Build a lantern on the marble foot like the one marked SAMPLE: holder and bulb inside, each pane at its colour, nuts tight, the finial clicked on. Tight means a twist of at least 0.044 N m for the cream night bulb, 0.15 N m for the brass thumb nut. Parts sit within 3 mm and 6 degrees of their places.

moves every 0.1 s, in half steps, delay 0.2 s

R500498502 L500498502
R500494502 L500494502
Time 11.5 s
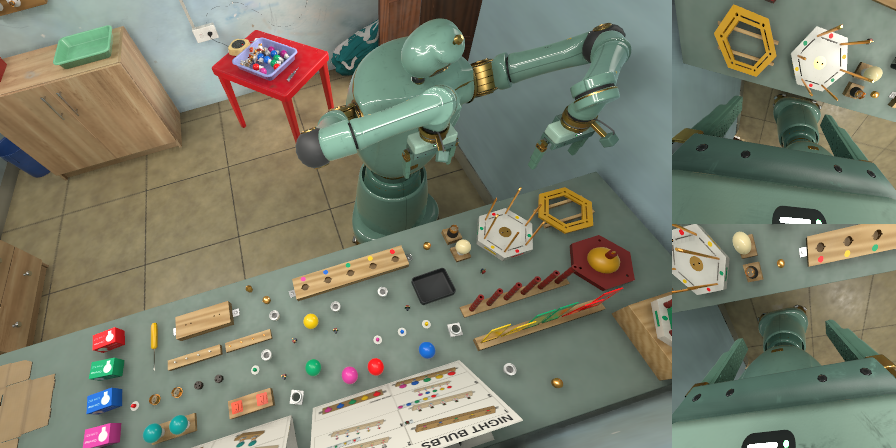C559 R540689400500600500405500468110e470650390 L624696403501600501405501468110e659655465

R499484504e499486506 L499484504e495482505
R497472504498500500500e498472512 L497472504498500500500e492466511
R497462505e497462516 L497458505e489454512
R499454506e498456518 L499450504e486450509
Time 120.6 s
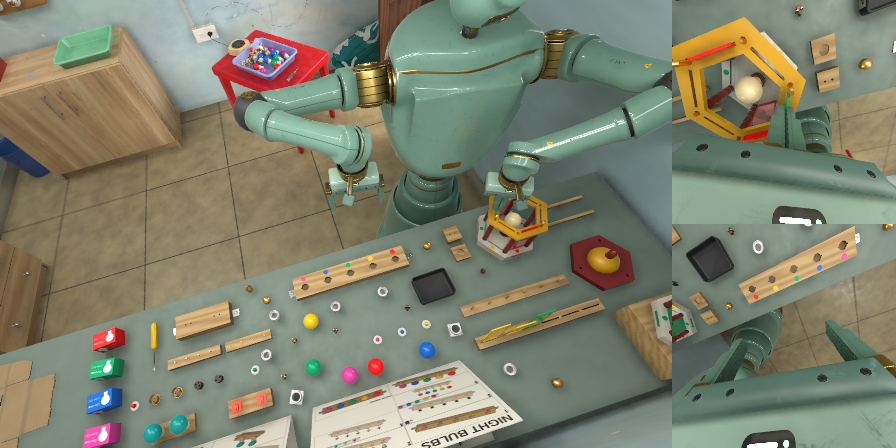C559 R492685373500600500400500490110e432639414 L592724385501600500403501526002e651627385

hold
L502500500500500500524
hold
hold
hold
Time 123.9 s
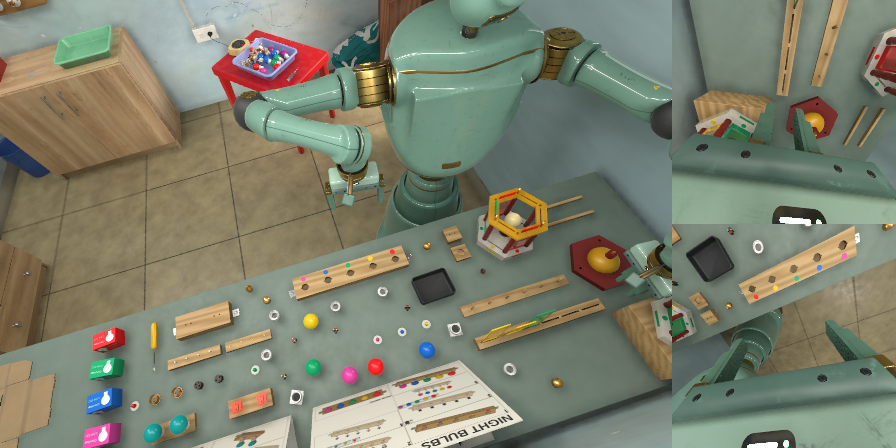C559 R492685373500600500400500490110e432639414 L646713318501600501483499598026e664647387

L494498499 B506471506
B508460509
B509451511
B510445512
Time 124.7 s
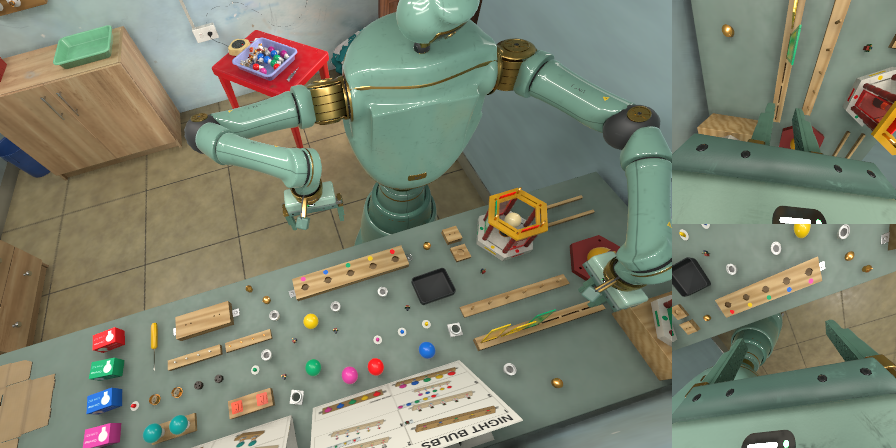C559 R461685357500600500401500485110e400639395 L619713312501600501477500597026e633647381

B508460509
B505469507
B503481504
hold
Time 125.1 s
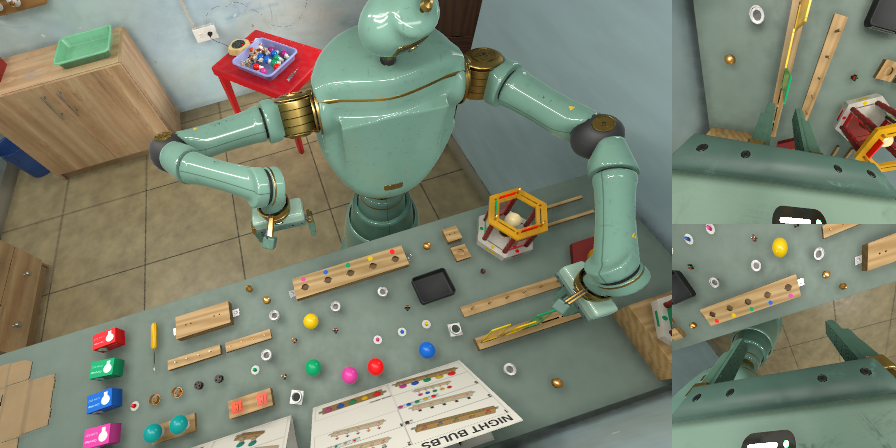C559 R447685349500600500402500482110e384639385 L605713308502600501474500597026e618647378

hold
hold
hold
hold
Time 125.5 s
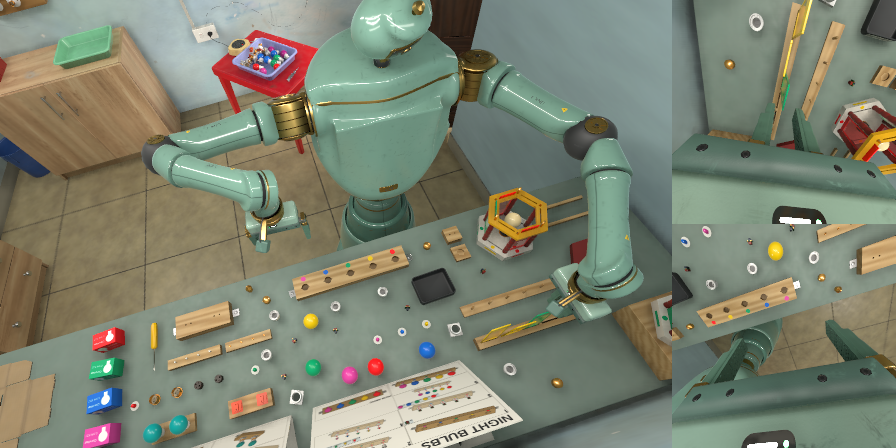C559 R446685349500600500402500482110e383639384 L605713308501600501474500597026e616647378

hold
hold
L502520500
L500542498
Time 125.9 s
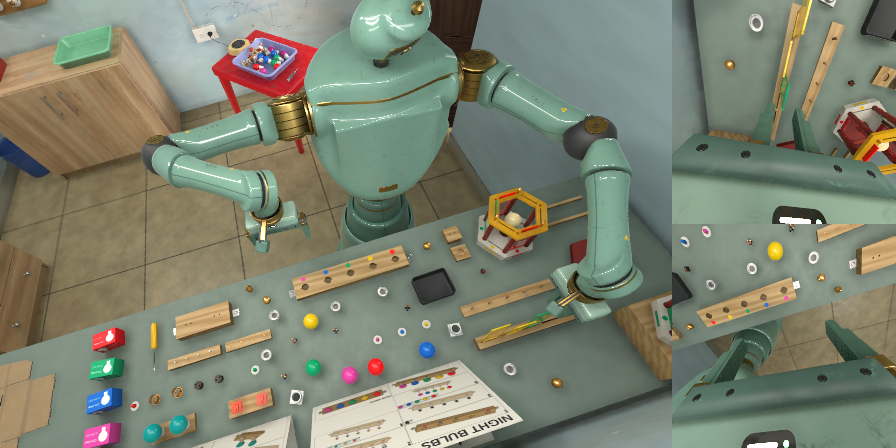C559 R446685349500600500402500482110e383639384 L604713308501600501474500597026e616647378

L500550498
L502548498
L500540498
L500532500
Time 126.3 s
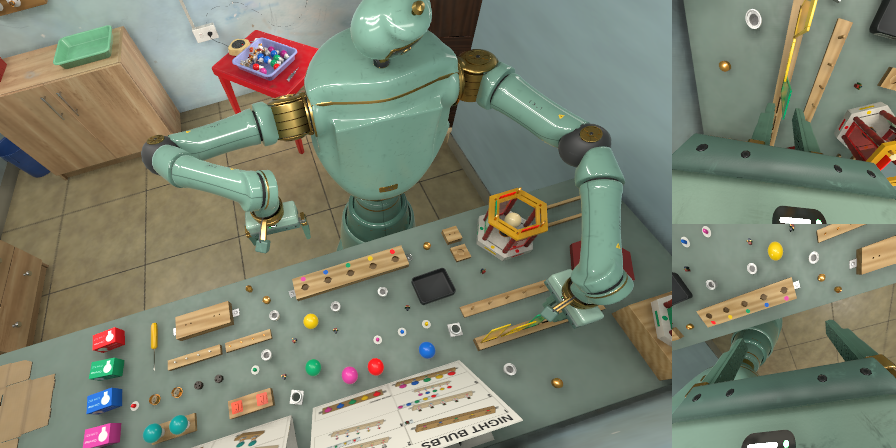C559 R446685349500600500402500482110e383639384 L605723307501600501474499597026e615653377

L500518502
hold
hold
hold
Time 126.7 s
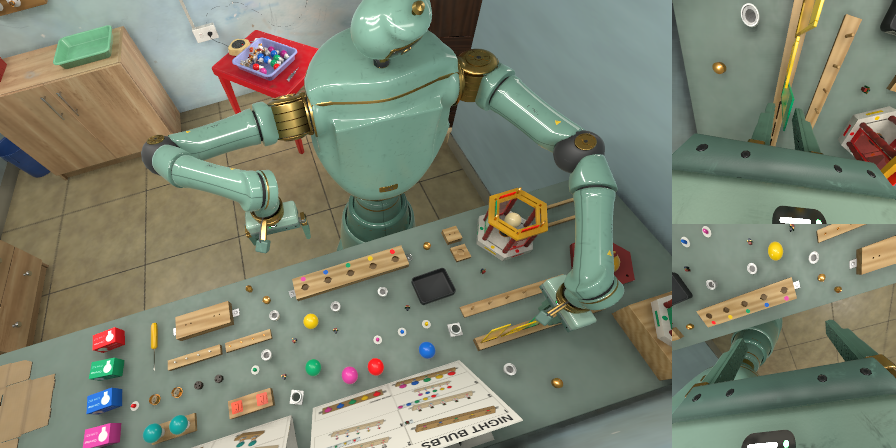C559 R446685349500600500402500482110e383639384 L605728307501600501474499597026e614656376

hold
hold
L498498500
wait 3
L500500502500500500474
hold
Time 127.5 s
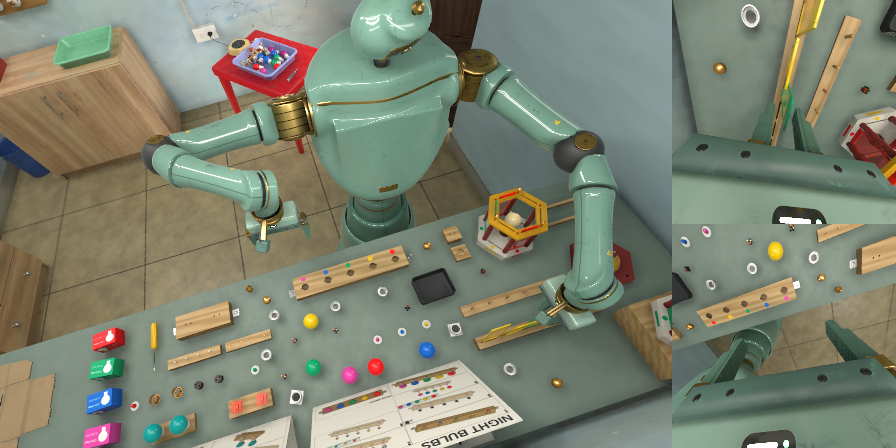C559 R446685349500600500402500482110e383639384 L604728307501600501474500597026e614656376

L502498500
hold
L500476502
L500434502
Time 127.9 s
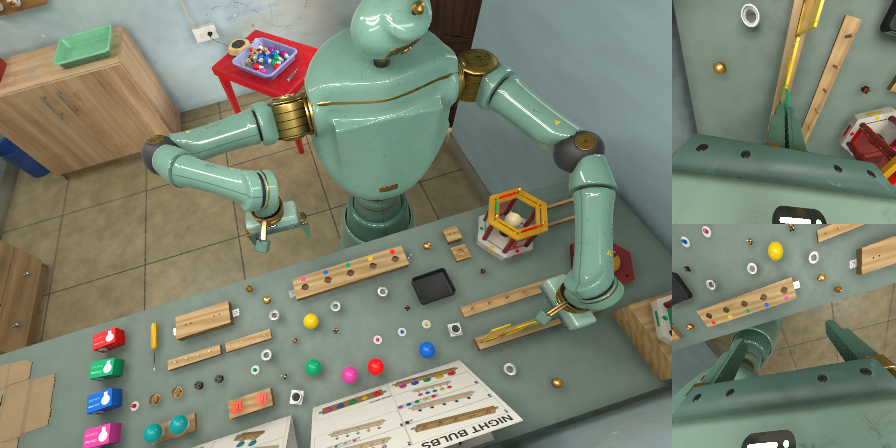C559 R446685349500600500402500482110e383639384 L605727307501600501474499597002e614656376

L500404502e511448508
L498396502e503444505
L500398502e499448504
L500400502e496448507
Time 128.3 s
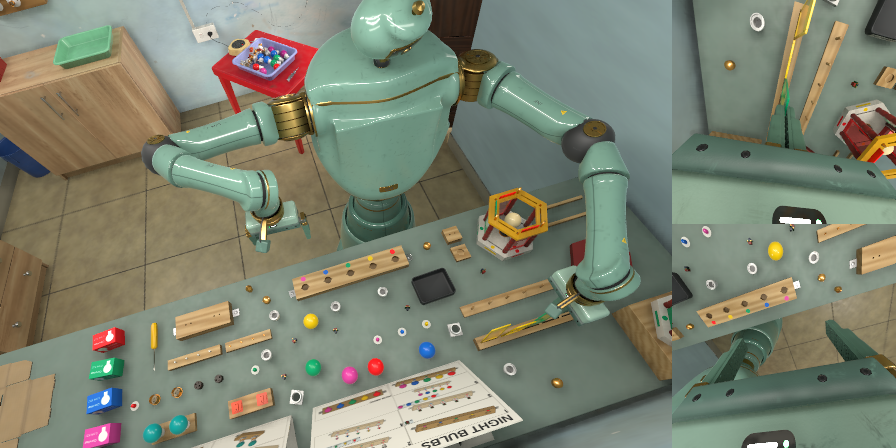C559 R446685349500600500402500482110e383639384 L604710307502600500474500597002e616646378

L503406513500496500500e505448513
L508414532500488500500
L513438556502478502500
L519466575502468502500
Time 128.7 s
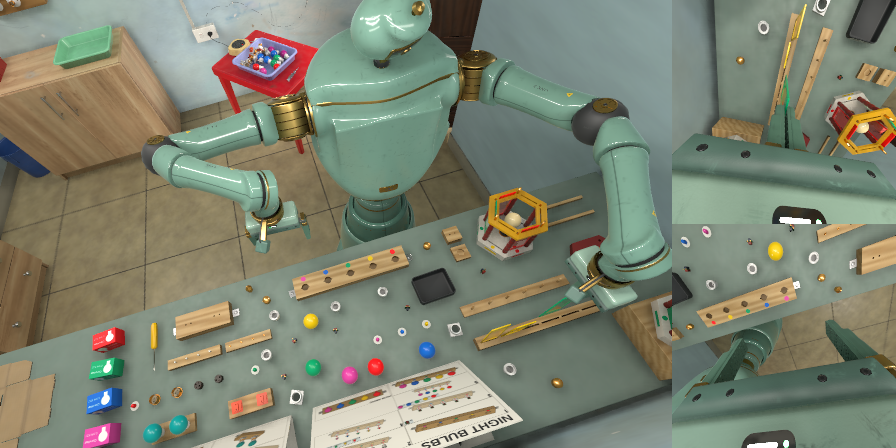C559 R445685349500600500402500482110e383640384 L605689310502600500470501595002e618635381

L521488586502464500500
L520494588502464500500
L520494590502462500500
L520494590502462500500
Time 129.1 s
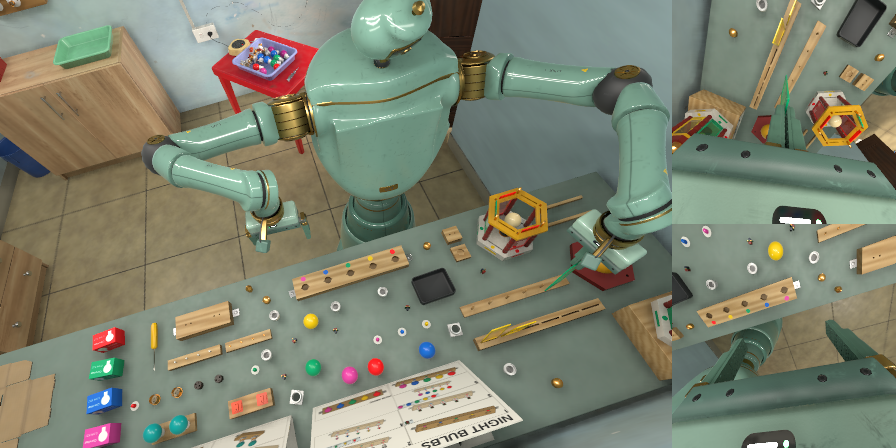C559 R446685349500600500402500482110e383640384 L609684327501600500447501585002e631630397

L522492590502462502500
L522494588504462503500
L522494590504462501500e531498578
L520494588502462500500
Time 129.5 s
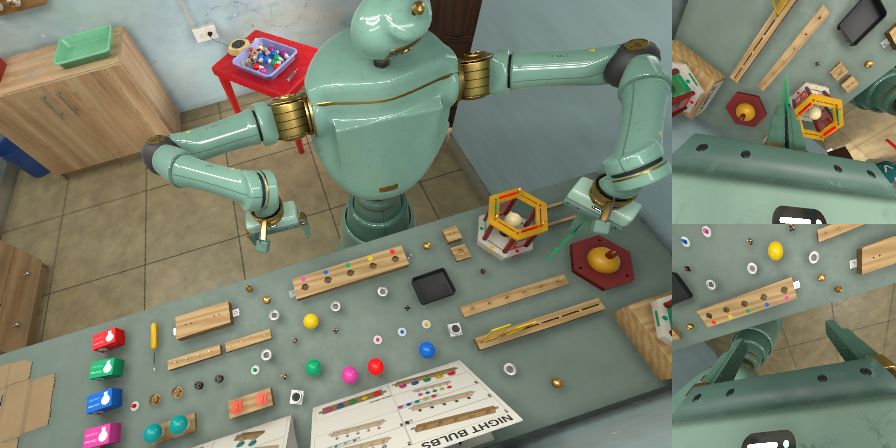C559 R446685349500600500402500482110e383640384 L614683347500600500425501566002e641630414

L520494588502462500500
L522494590502462500500
L519504584502466500500
L517520573504470501500
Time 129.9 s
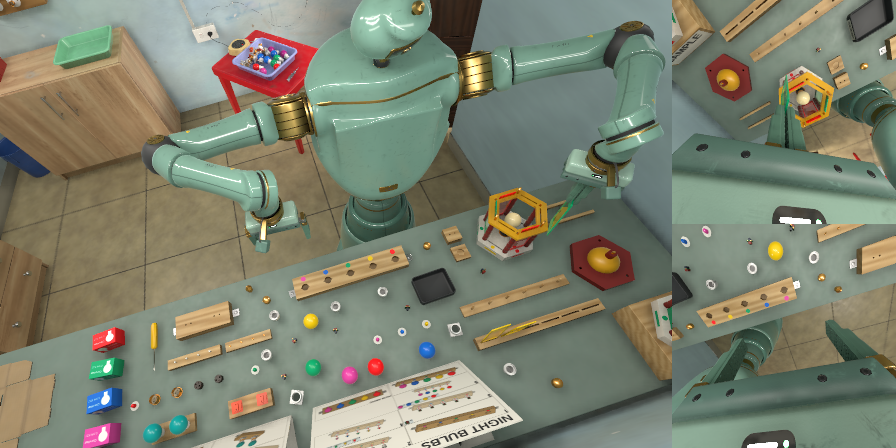C559 R446685349500600500402500482110e383639385 L618681366500600499409501542002e646634433

L513536554504476501500
L507550526
L501544506
hold
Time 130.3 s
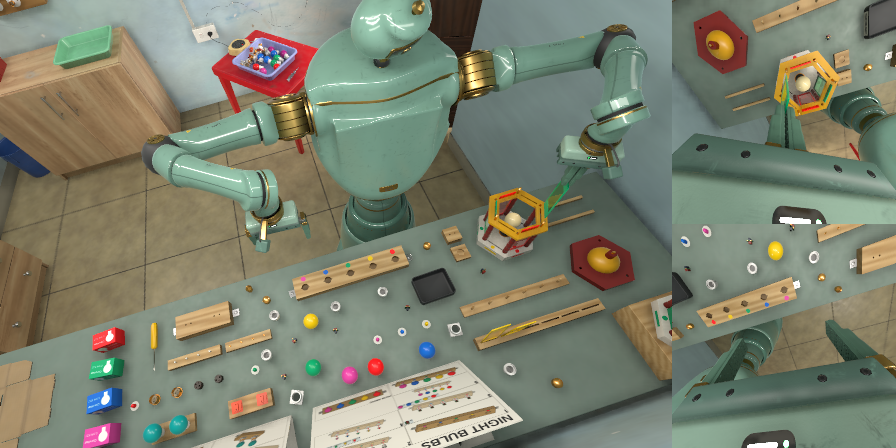C559 R446685349500600500402500482110e383639385 L621688377500600501404500526002e649643443

hold
L500498502
hold
L502502500
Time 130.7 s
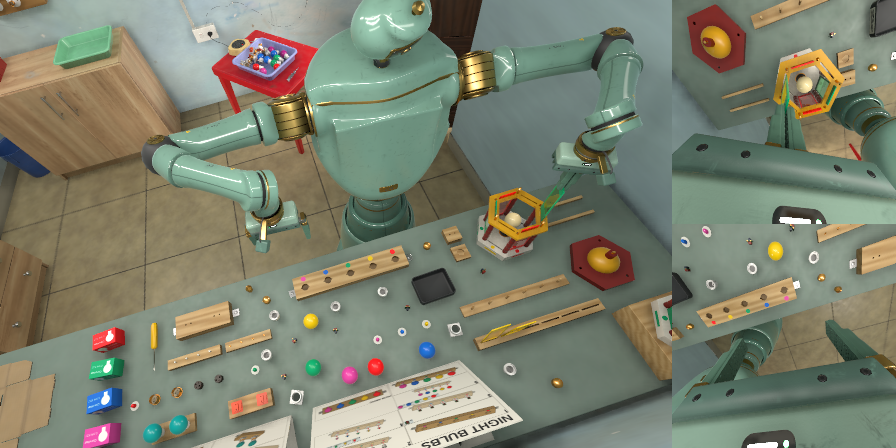C559 R446685349500600500402500482110e383639384 L620691378500600501404500526002e649644443

L502506500
L502512500
L502516500
L500512500
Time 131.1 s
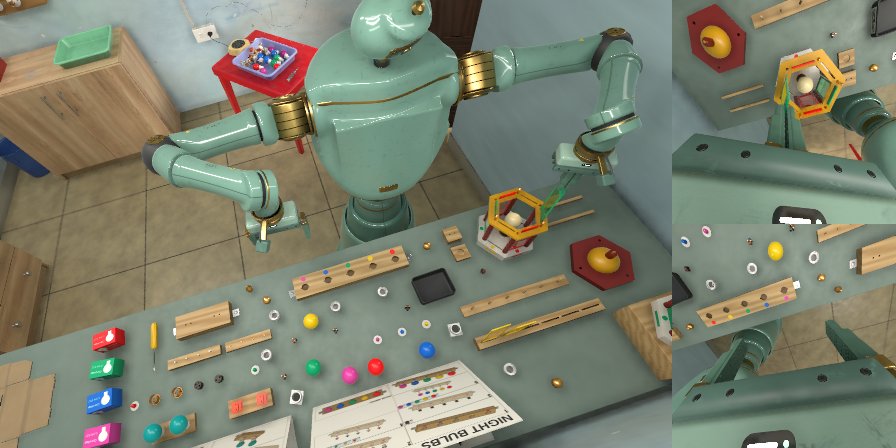C559 R446685349500600500402500482110e383639384 L621693377500600501404500526002e649645443

hold
hold
hold
L500536500
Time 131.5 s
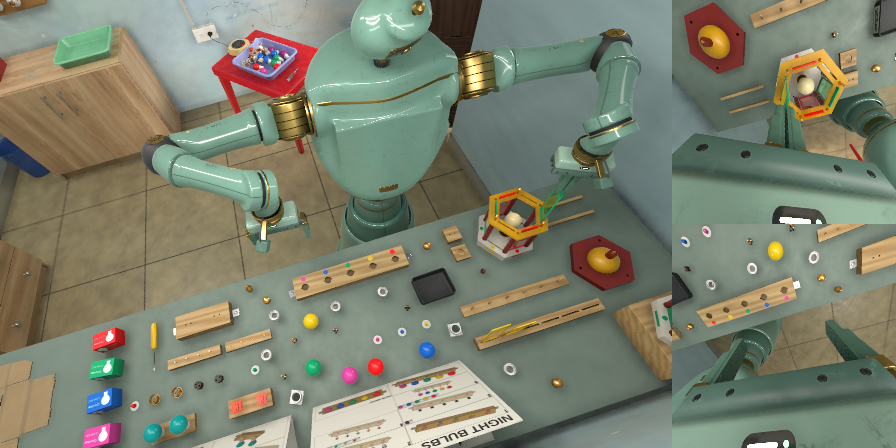C559 R446685349500600500402500482110e383639384 L621694377500600501404500526002e649645443

L500572500
L500584502
L500584502
L500584500
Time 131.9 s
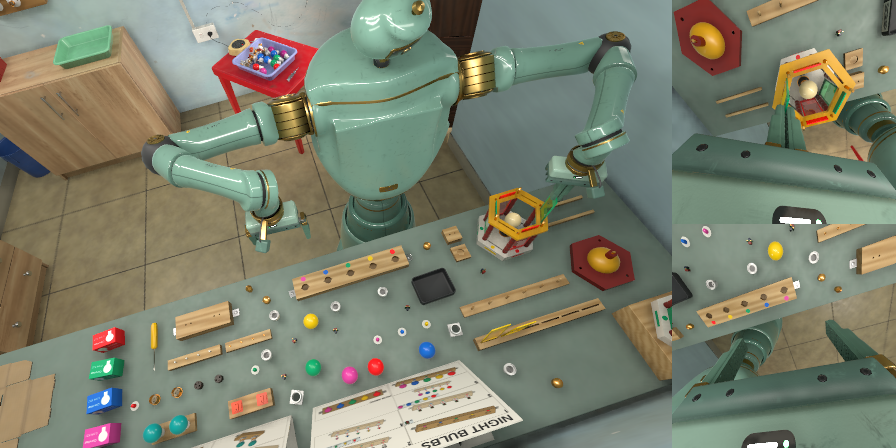C559 R446685349500600500402500482110e383639384 L621707377500600502404499526002e649648443

Re498500500 L500578500e500518492
L500556502
L502532502
L502514502
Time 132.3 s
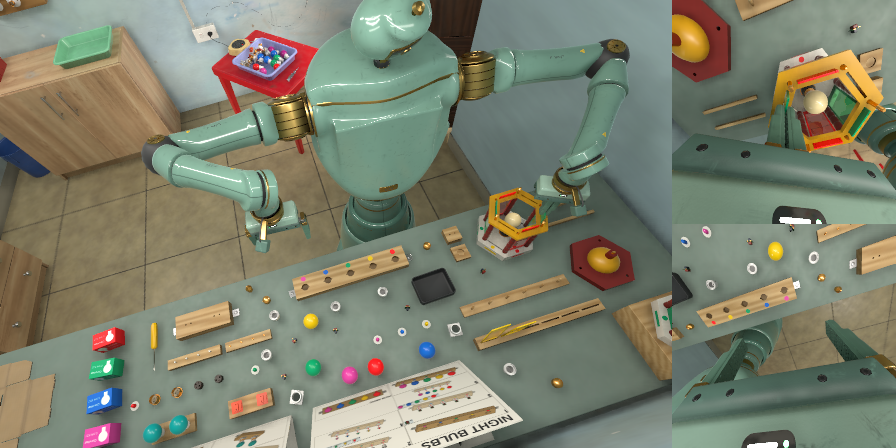C559 R446685349500600500402500482110e383639385 L621722378500600502404499526002e649650441

hold
L500502500
hold
hold
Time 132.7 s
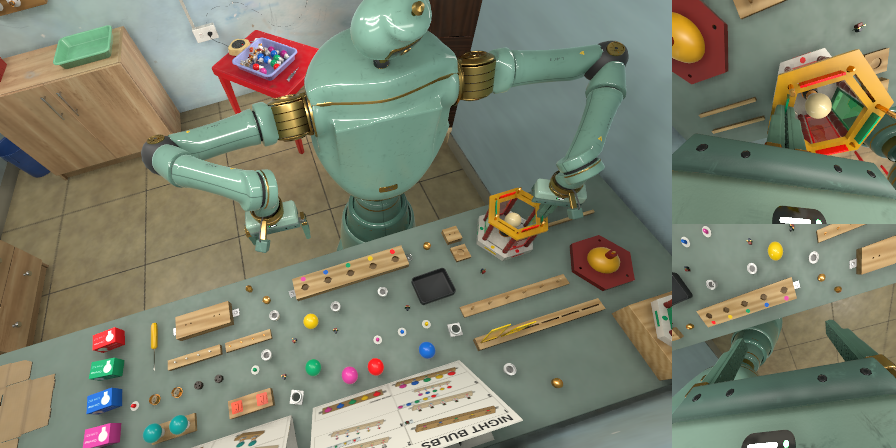C559 R446685349500600500402500482110e383639384 L621725378500600501404500527002e649651441

L500502502498500500524
hold
hold
hold
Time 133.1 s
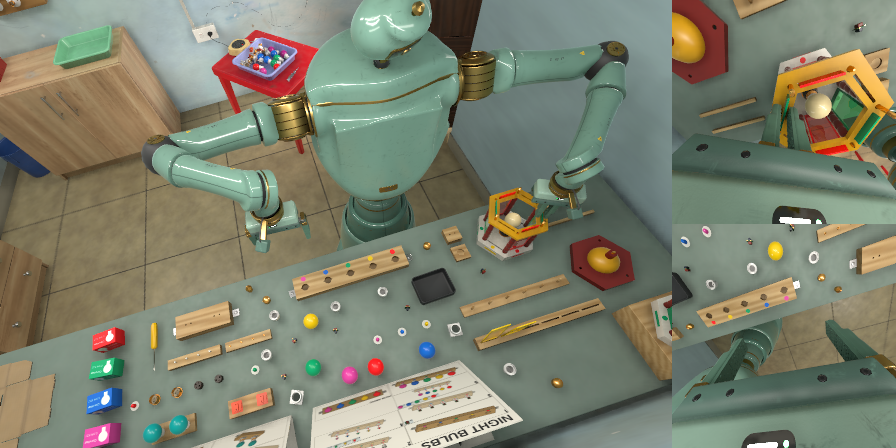C559 R446685349500600500402500482110e383639384 L621725378500600501404500527026e649651441

L500494500
L500468500
L498442498
L488440477500510500500
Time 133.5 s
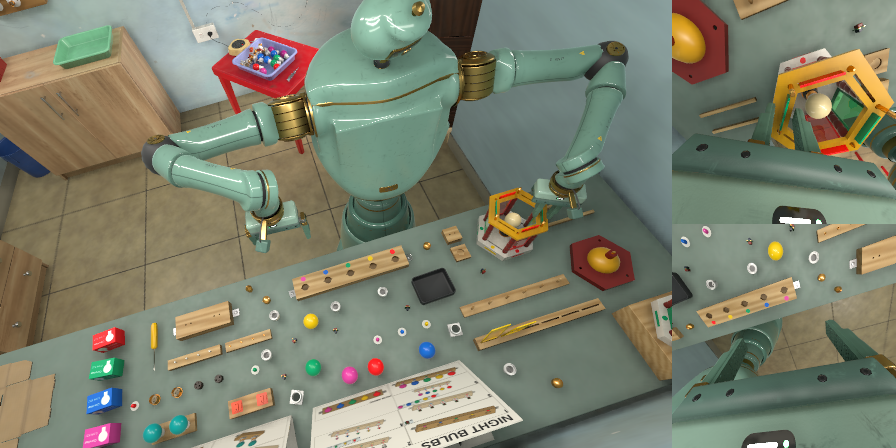C559 R446685349500600500402500482110e383639384 L621724378500600501404500526026e649651441

L479454455502520500500
L471478433502526500500
L464498417500532500500
L461510412500536500500
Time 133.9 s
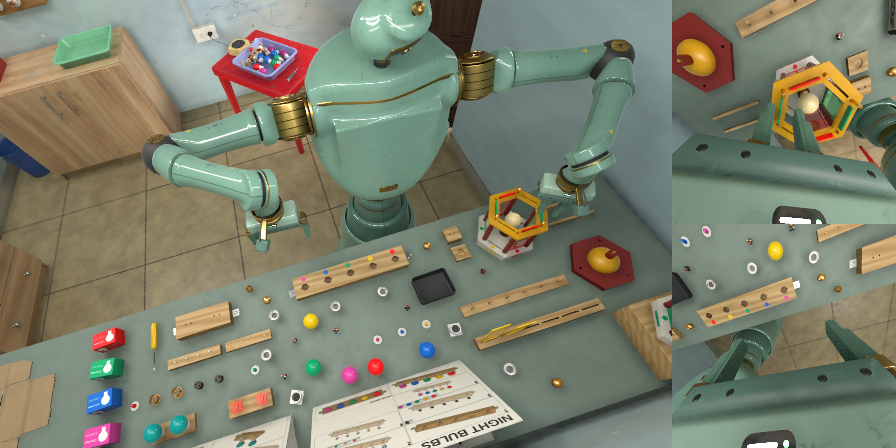C559 R446685349500600500402500482110e383639384 L617712368500600501408500539026e648645432

L461510412498536500500
L461510412498536500500
L461510412498536500500
L461510412498536500500
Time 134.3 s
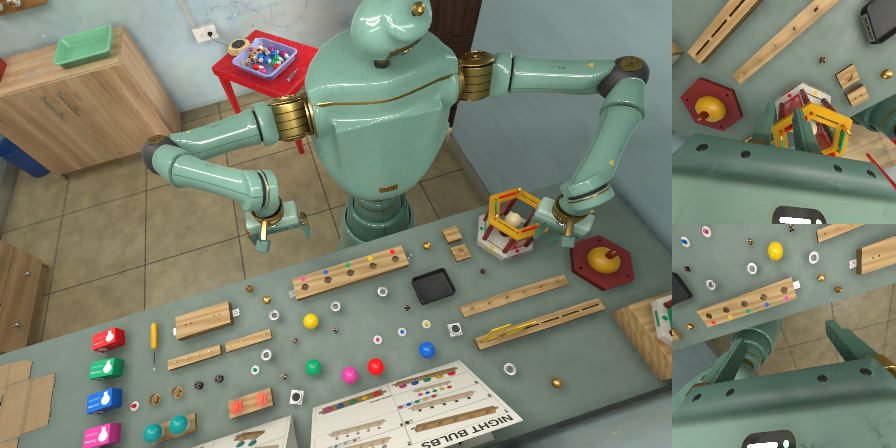C559 R446685349500600500402500482110e383639384 L609715349501600502422499562026e642642410

L463510415498534500500
L461510412498536502500
L461512412498536502500
L463512413496536499500
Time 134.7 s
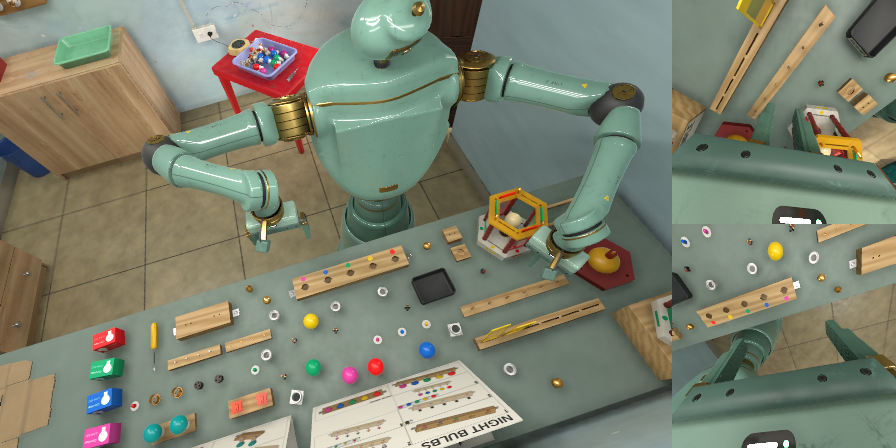C559 R446685349500600500402500482110e383639384 L601717329500600502441499581026e631645392

L463512413496536499500
L465516413498534500500
L468518420498532500500
L480514451496520499500
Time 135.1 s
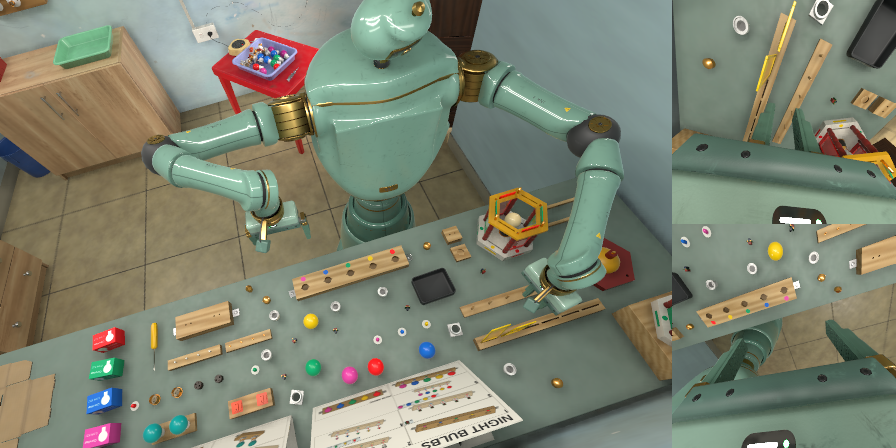C559 R446685349500600500402500482110e383639384 L594719312500600501462499593026e619649380

hold
hold
hold
L502510498
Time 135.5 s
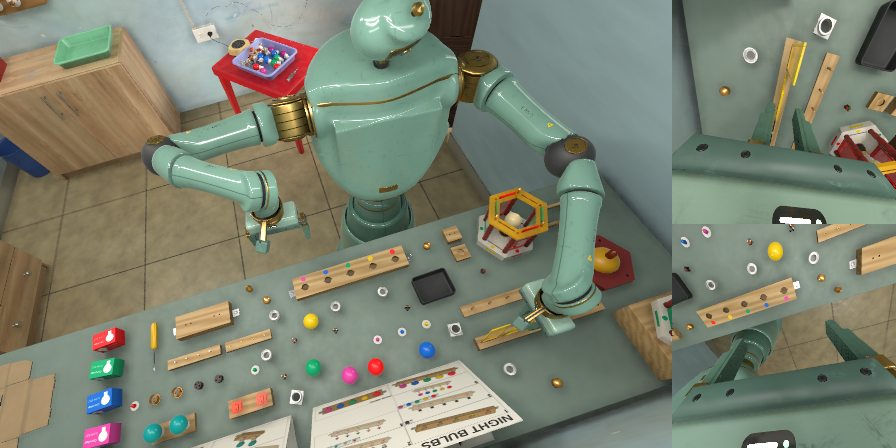C559 R446685349500600500402500482110e383639384 L590722303501600500474500597026e607654372

L502522498500500498500
L502528500
L500524502
L500514502
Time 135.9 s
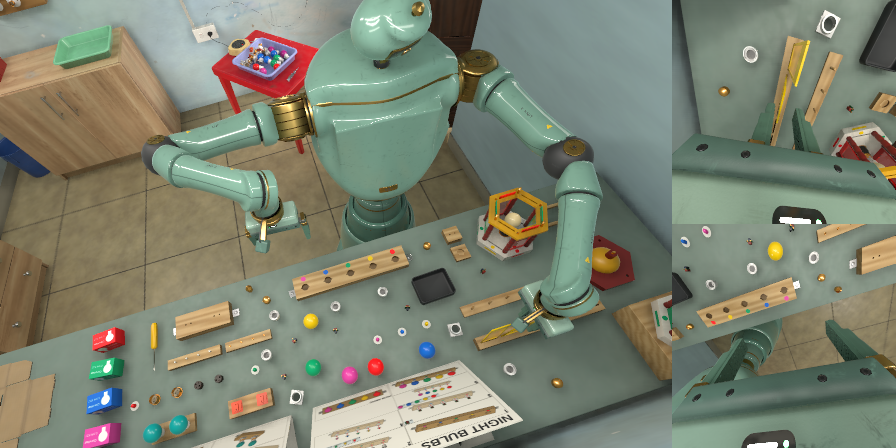C559 R446685349500600500402500482110e383639384 L591726303501600501474500597026e606656372

hold
hold
hold
L500498500500500500474
hold
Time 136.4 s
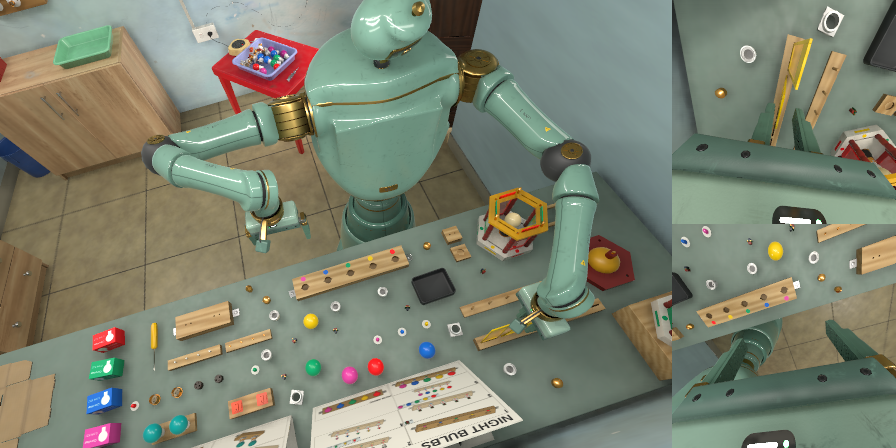C559 R446685349500600500402500482110e383639384 L591728303501600500474500597026e606657372

hold
hold
L500476502e502480500
L500434502
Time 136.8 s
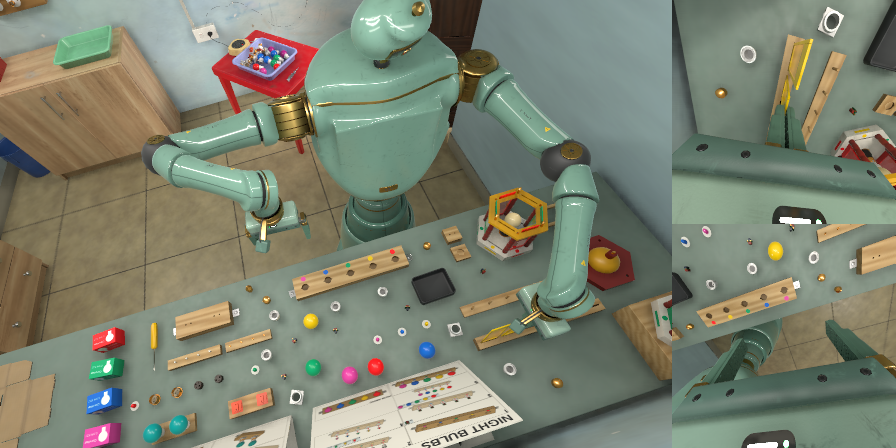C559 R446685349500600500402500482110e383639384 L591728303501600500474500597002e606657372

L500406502
L500398502
L502398502
L500398502
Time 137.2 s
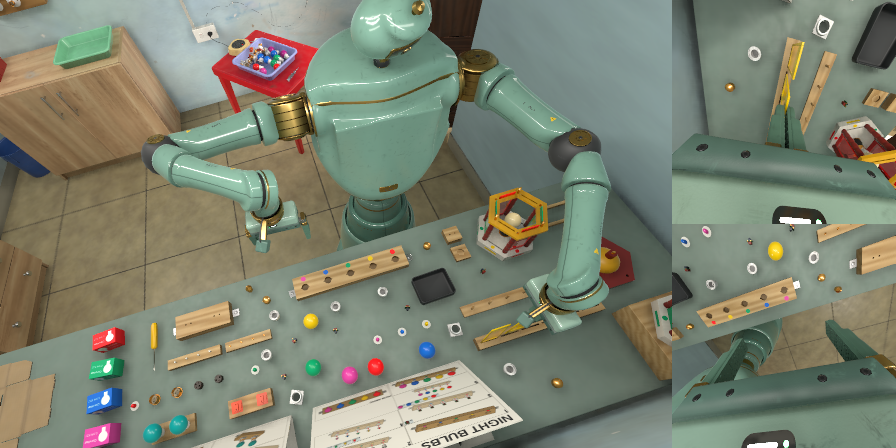C559 R446685349500600500402500482110e383639385 L590710303502600500474501597002e608647373

L500402512500506500500e504444511
L502412531500514500500
L505438552502522500500
L508468571502530500500
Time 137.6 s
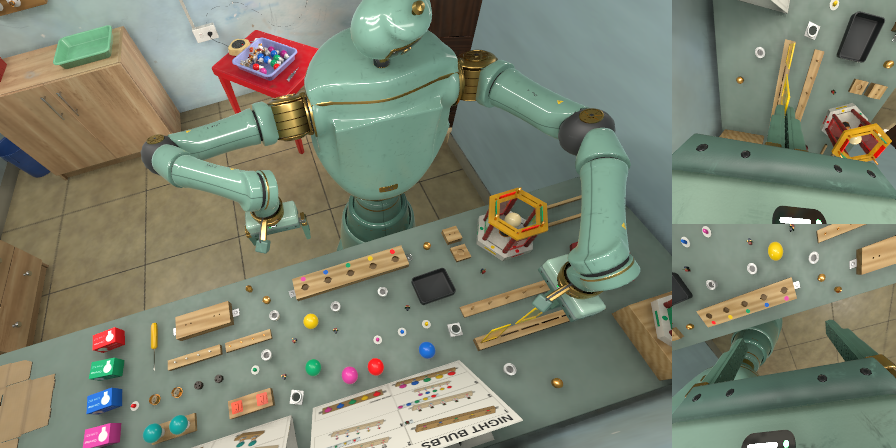C559 R445685348500600500402500482110e383639385 L591691305502600499477501597002e609638374

L509486582502536500500
L509492586502538500500
L507492585502538500500
L507492585502538500500
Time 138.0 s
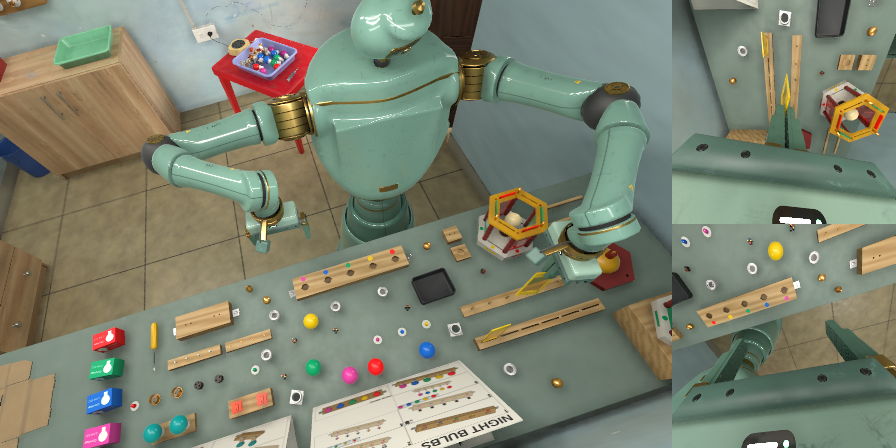C559 R446685349500600500402500482110e383639385 L592684323502600499504501600002e624633387

L509494584502538500500
L509494584502536500500
L509494586502536500500
L507494585504538501500
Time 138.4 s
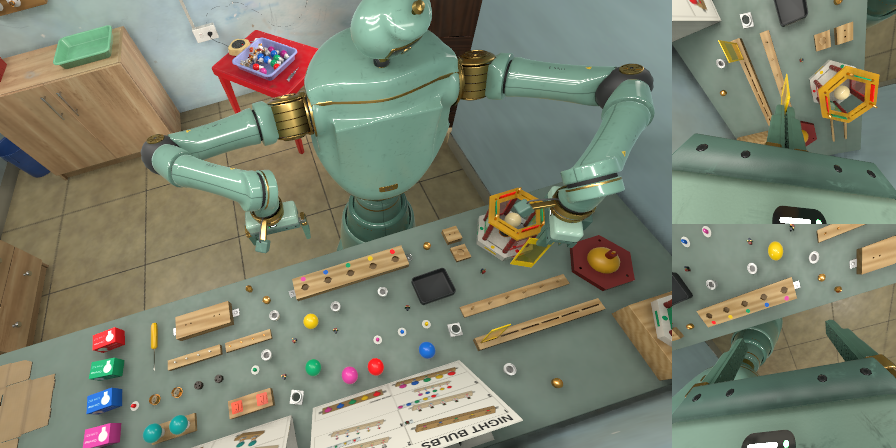C559 R446685349500600500402500482110e383639385 L593683341501600499532501595002e635634400

L507494583502538500500
L507494583502538500500
L508502581502536498500
L508518571502532500500
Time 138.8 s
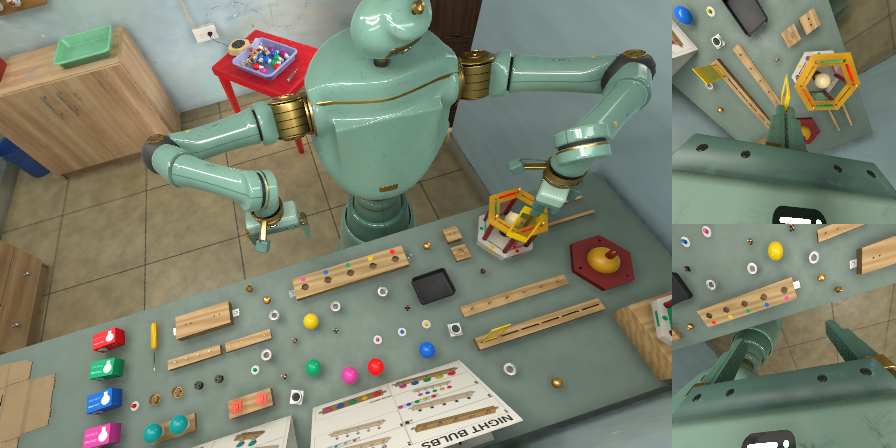C559 R446685349500600500402500482110e383639385 L595681359501600499557500582002e642636413

L506536550502522500500
L503550523502510500500
L501544506
hold
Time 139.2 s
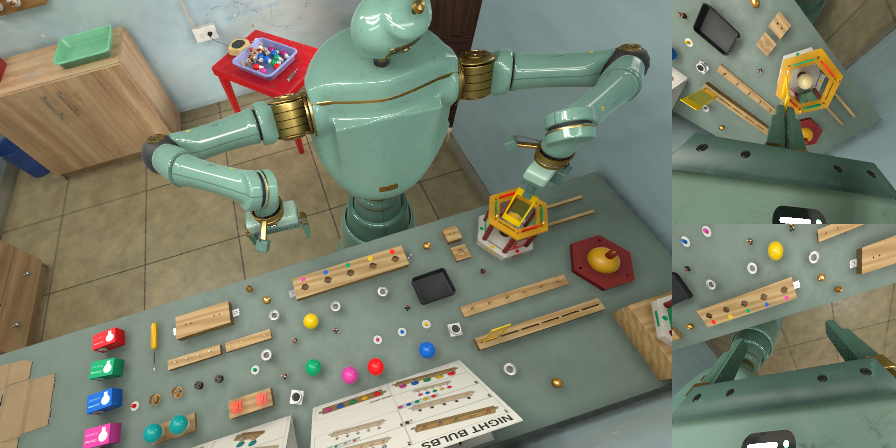C559 R446685349500600500402500482110e383639385 L596688370500600500570500571002e646642421

L500502502
hold
hold
L500506502
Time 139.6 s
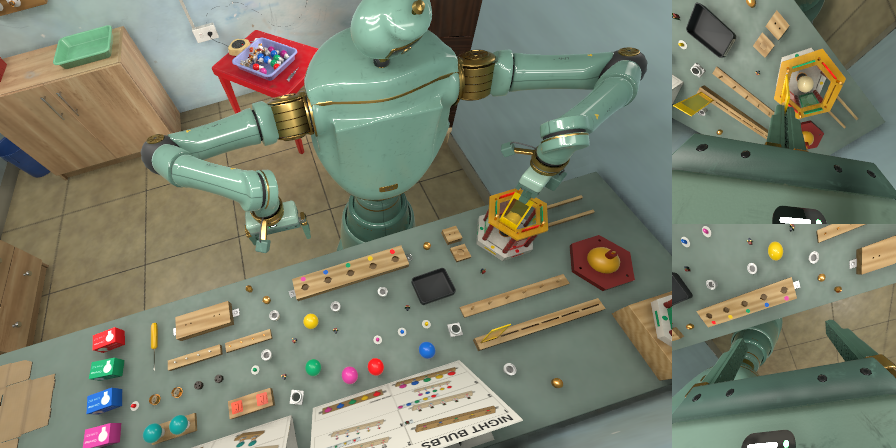C559 R446685349500600500402500482110e383639385 L596691370500600500570500571002e646643422

L500510502
L500514502
L500514502
L500508502
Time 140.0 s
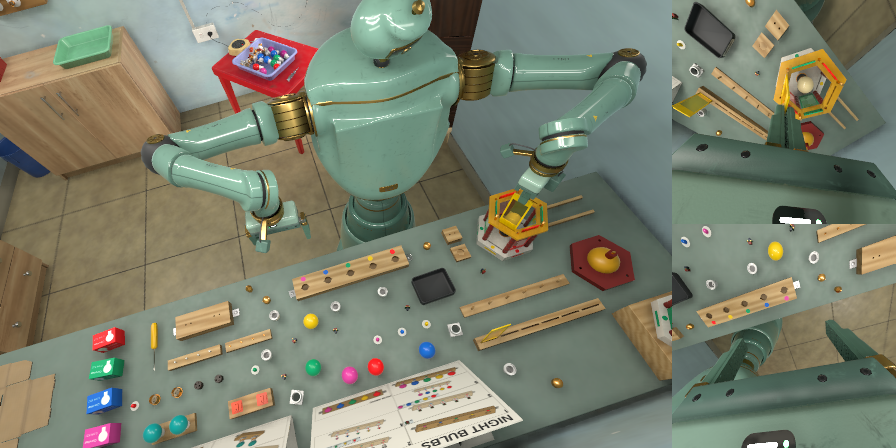C559 R446685349500600500402500482110e383639385 L596693370500600500570500571002e646644422

L500502500
L500500500
hold
hold
L500534500e500506500
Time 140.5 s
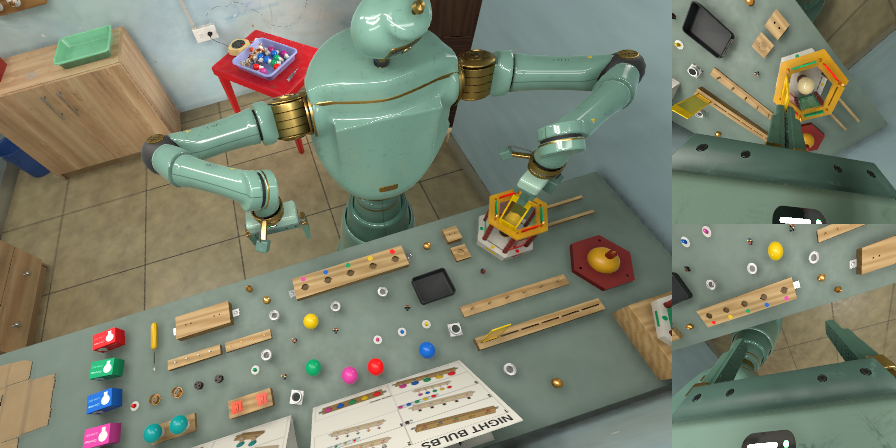C559 R446685349500600500402500482110e383639385 L596694370500600500570500571002e646644422

L500572500
L500584500
L500582500
L500582502
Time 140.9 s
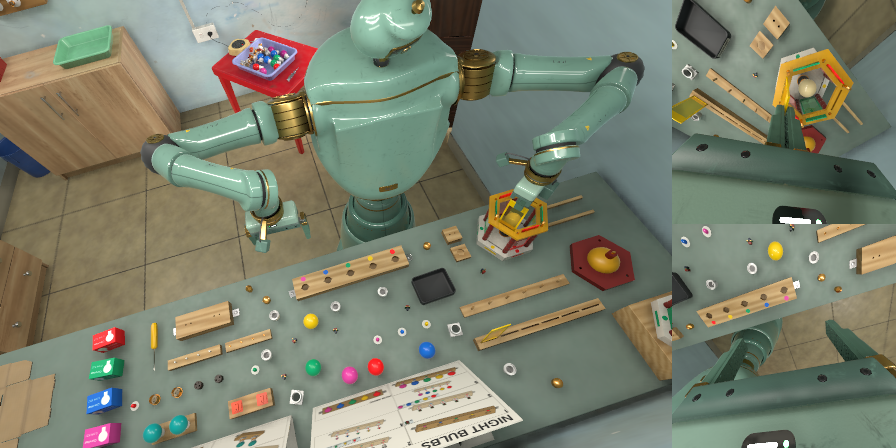C559 R446685349500600500402500482110e383639385 L596705370501600501570499571002e646648422

L500580502
L500558502
L500532502
L500512502
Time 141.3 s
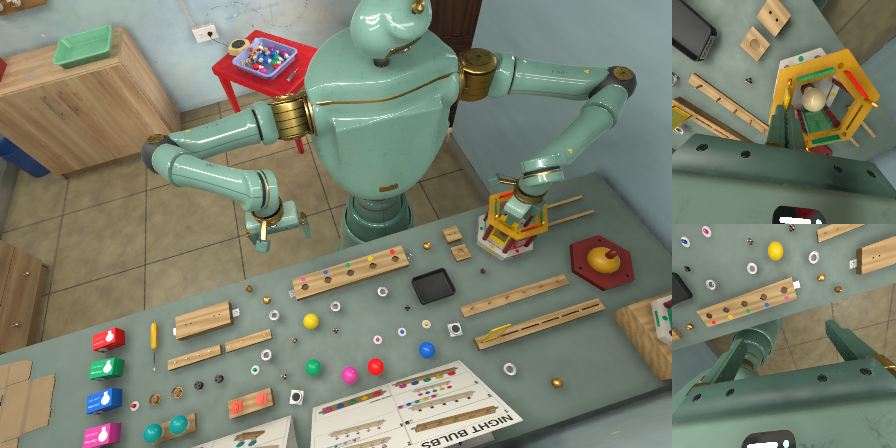C559 R446685349500600500402500482110e383639385 L596722371500600501570499571002e646655421

hold
L500502500
hold
hold
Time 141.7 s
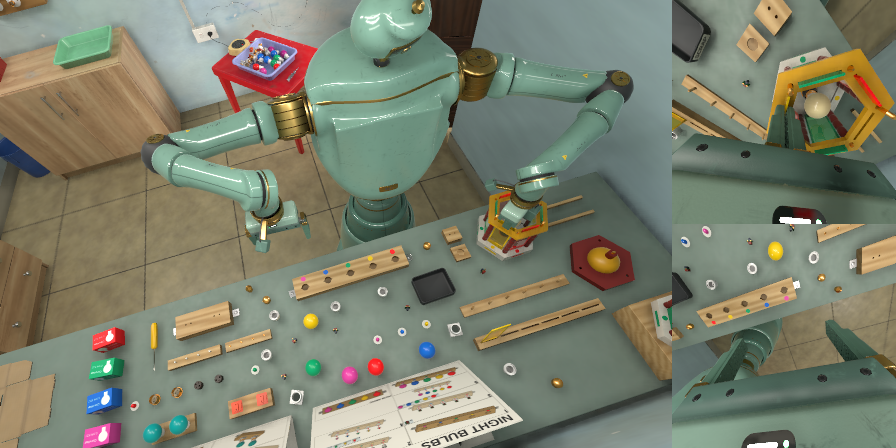C559 R446685349500600500402500482110e383639385 L596725371500600500571500571002e646655421

L500502502500500500524
hold
hold
hold
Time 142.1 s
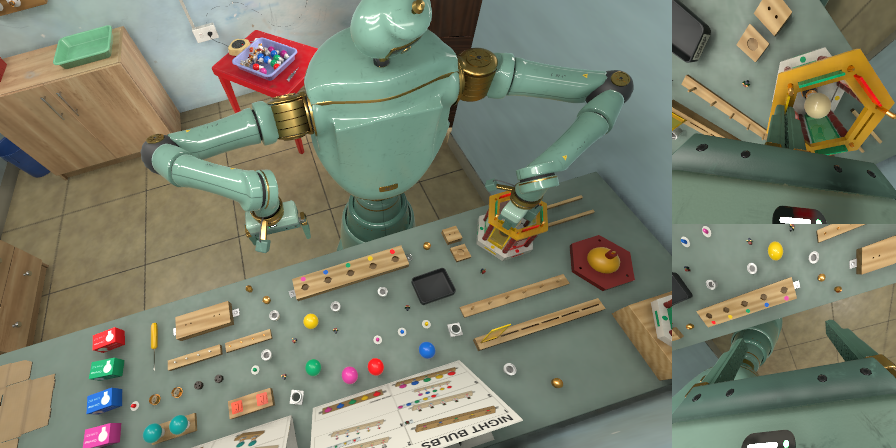C559 R446685349500600500402500482110e383639385 L596725371500600500571500571024e646656421

L500494500
L500468500
L498442498500498500500
L492440478500490500500
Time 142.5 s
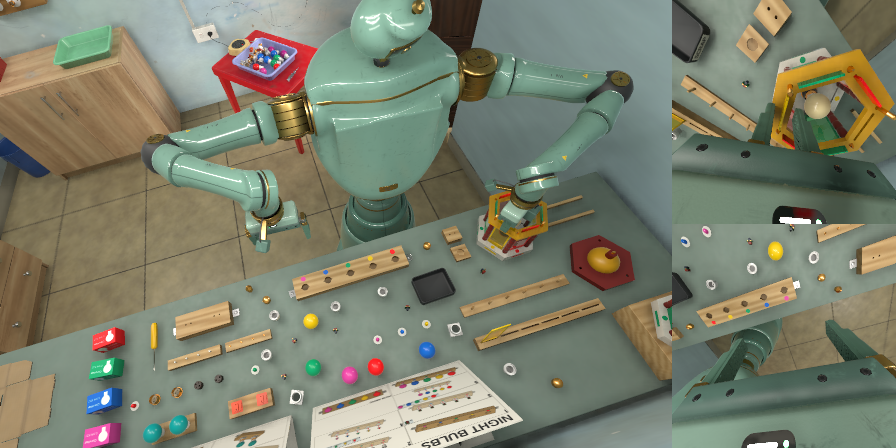C559 R446685349500600500402500482110e383639385 L596724371500600500571500571026e646655421

L487452454500480500500
L479478434500472500500
L476500421500468500500e468488426
L474508417500466500500
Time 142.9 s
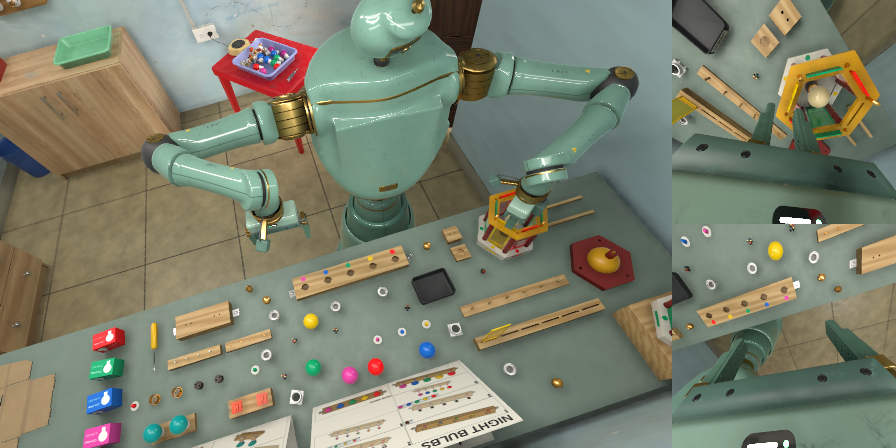C559 R446685349500600500402500482110e383639385 L594712364500600500562500578026e644651413

L474510417500464500500
L475510415498464500500
L475510415498464500500
L474512417498464500500
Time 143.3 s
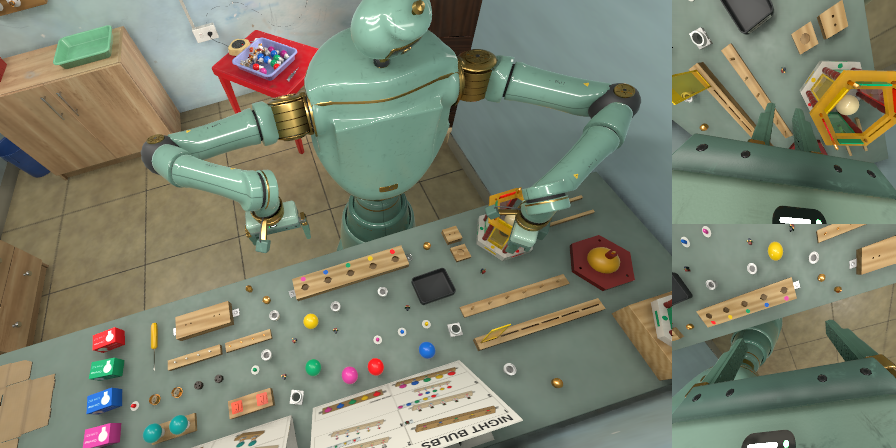C559 R446685349500600500402500482110e383639385 L588714345501600501539499592026e635649396

L475512415498464502500
L474512417498466502500
L474512417498466500500
L476510417498464500500
